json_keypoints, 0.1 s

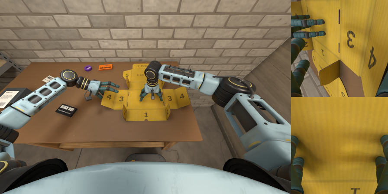R 480 -36 885, 0 0 -100, -2 100 0, 112, tips 19 -66 131, 19 66 131, -19 66 131, -19 -66 131. L 473 196 933, 2 -81 -59, -1 59 -81, 96, tips 19 56 131, 19 -56 131, -19 -56 131, -19 56 131. Base. Head 0 55. Camera 123 0 1402, 57 0 -82, 0 -100 0
{"right": {"points": [479.3, -36.5, 1004.5, 480.7, -102.3, 884.5, 478.3, 29.4, 884.6], "thumb": [18.6, -66.1, 131.1], "index": [18.6, 66.0, 131.1], "middle": [-18.6, 66.2, 131.4], "ring": [-18.6, -66.0, 131.0]}, "left": {"points": [471.5, 292.4, 1003.9, 472.8, 230.1, 886.0, 473.9, 161.3, 979.8], "thumb": [18.6, 56.2, 130.9], "index": [18.6, -56.2, 130.6], "middle": [-18.6, -56.1, 130.5], "ring": [-18.6, 56.2, 130.7]}, "base": [0.0, 0.0, 0.000], "head": [-0.002, 0.963]}

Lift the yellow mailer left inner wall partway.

{"right": {"points": [479.4, -35.7, 996.1, 480.1, -96.5, 876.3, 478.0, 24.1, 875.9], "thumb": [18.7, -61.9, 132.4], "index": [18.6, 62.5, 132.5], "middle": [-18.6, 62.6, 132.2], "ring": [-18.6, -60.5, 133.4]}, "left": {"points": [472.5, 283.3, 1031.9, 473.7, 220.4, 914.4, 475.0, 152.2, 1008.0], "thumb": [18.6, 56.0, 130.9], "middle": [-18.6, -56.1, 130.6], "ring": [-18.6, 55.4, 130.6]}, "head": [-0.005, 0.962]}
